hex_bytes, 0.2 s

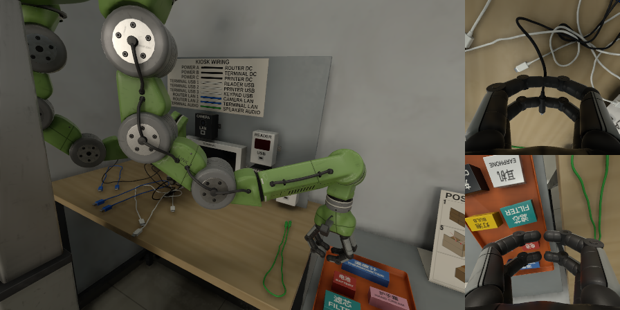R 281 414 514, 3 100 4, -78 0 63, 3, tips 19 -9 131, 18 10 130, -18 9 131, -18 -9 130. L -194 394 876, 5 100 -1, 23 0 97, 0, tips 19 6 129, 18 -5 129, -18 -10 129, -18 11 129. Base. Camera 1336, 2 28 96, 100 -6 0

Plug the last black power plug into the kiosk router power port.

800800800800800800FA98008008008008008008008008008008008009C39A274C7E7814536FFF800800800800800800800800800800800800800800800
